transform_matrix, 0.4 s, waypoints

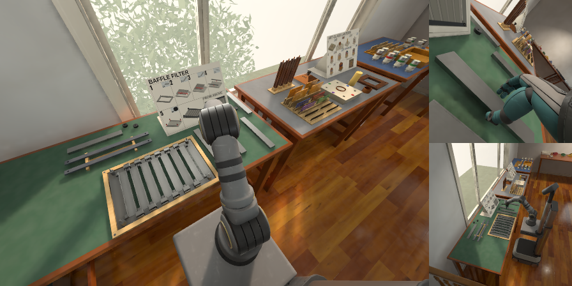R 482 -256 21, 0 0 -100, -3 -100 0, 41, tips 13 12 105, 17 66 106, 4 65 105. Base. Camera 7 119 652, 56 -33 -76, -51 -86 0
matrix: 1.000 -0.026 0.000 0.482 -0.026 -1.000 -0.004 -0.256 0.000 0.004 -1.000 0.021; gripper: 0.041; thumb: 0.013 0.012 0.105; index: 0.017 0.066 0.106; middle: 0.004 0.065 0.105
base: 0.000 0.000 0.000

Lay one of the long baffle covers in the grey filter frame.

matrix: 1.000 -0.026 -0.002 0.482 -0.026 -1.000 0.005 -0.256 -0.002 -0.005 -1.000 0.015; gripper: 0.016; thumb: 0.013 0.019 0.105; index: 0.017 0.057 0.106; middle: 0.004 0.057 0.105
